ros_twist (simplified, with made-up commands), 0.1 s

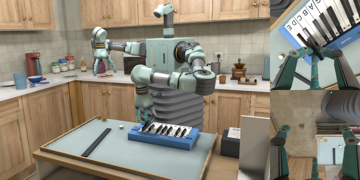R 375 -253 277, 0 0 -100, 0 100 0, 142, tips 0 -82 147, 71 41 147, -71 41 147. L 404 264 91, -13 -1 -99, -40 92 4, 12, tips 0 15 147, 11 -8 145, -11 -8 145. Base. Camera 1024 1130 505, -53 -82 -23, -83 55 -4

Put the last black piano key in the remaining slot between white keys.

right_twist: {linear: {x: 0.000, y: 0.000, z: 0.000}, angular: {x: 0.02, y: 0.01, z: 0.00}}
right_gripper: {position: 0.142}
right_thumb: {thumb_x: 0.000, thumb_y: 0.000, thumb_z: 0.000}
right_index: {index_x: 0.000, index_y: 0.000, index_z: 0.000}
right_middle: {middle_x: 0.000, middle_y: 0.000, middle_z: 0.000}
left_twist: {linear: {x: -0.019, y: -0.054, z: -0.018}, angular: {x: 0.04, y: 0.00, z: 0.08}}
left_gripper: {position: 0.000}
left_thumb: {thumb_x: 0.000, thumb_y: 0.000, thumb_z: 0.000}
left_index: {index_x: 0.000, index_y: 0.000, index_z: 0.000}
left_middle: {middle_x: 0.000, middle_y: 0.000, middle_z: 0.000}
cmd_vel: {linear: {x: 0.000, y: 0.000}, angular: {z: 0.00}}
